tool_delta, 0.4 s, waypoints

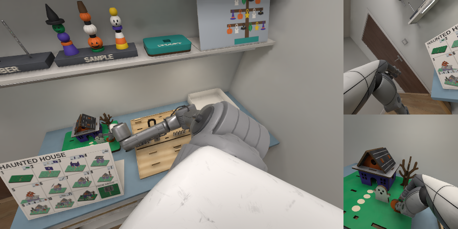R -385 709 458, -43 89 -12, -30 -2 95, 0, tips 18 44 133, 18 60 135, 7 49 68, -11 47 60. L -583 528 -134, -39 89 25, 75 46 -47, 104, tips 9 10 133, 25 -112 135, 6 -113 135, -11 -113 131. Base. Head -58 47. Camera 1570, 0 73 68, 100 0 0

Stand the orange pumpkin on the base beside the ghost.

R499497502495501498501t502528486i506471484m500499500r500499500 L500500500 B500500500 E503500
